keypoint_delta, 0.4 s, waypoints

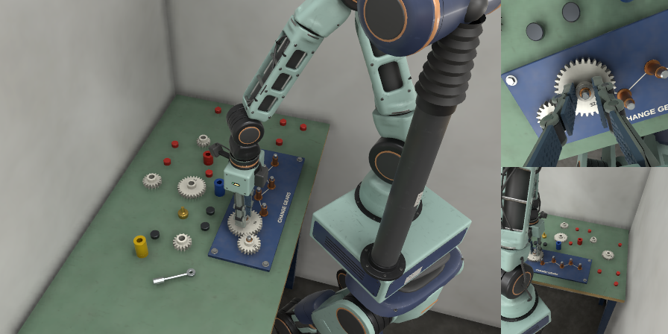R -1 943 800, 0 100 0, 37 0 93, 24. Camera 992, 1 70 71, 100 -2 0

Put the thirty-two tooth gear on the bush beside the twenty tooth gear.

R500500500494500486506500514
